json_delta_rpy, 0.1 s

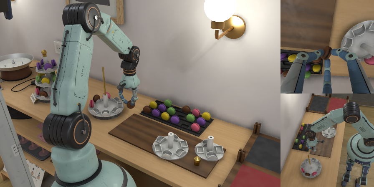R 83 -469 955, 2 -1 -100, 92 -39 2, 23, tips 0 -18 147, 17 10 147, -17 10 147. Base. Camera -681 469 1656, 53 -70 -48, -80 -59 -1

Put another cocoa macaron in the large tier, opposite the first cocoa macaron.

{"arm": {"position": {"x": 18.1, "y": 5.4, "z": 0.6}, "rotation": {"roll": 0.0, "pitch": -0.1, "yaw": 4.1}, "grip": 0.06}}
